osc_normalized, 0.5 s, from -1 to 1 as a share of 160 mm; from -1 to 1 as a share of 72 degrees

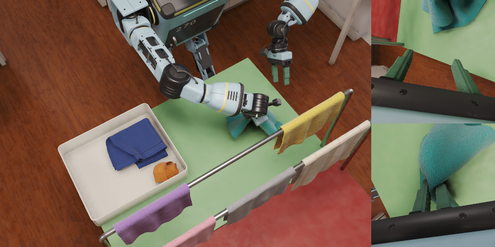R 519 3 890, -29 18 -94, 95 0 -30, 10. L 461 186 923, 63 -27 -73, -76 0 -65, 70. Base. Camera 1150 -612 2372, -44 22 -87, 51 86 -4

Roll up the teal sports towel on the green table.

[-0.076, -0.077, 0.171, -0.079, -0.115, 0.015, 0.87, 0.014, 0.131, 0.119, -0.085, 0.193, -0.038, -0.26, 0.000, 0.000, 0.000]
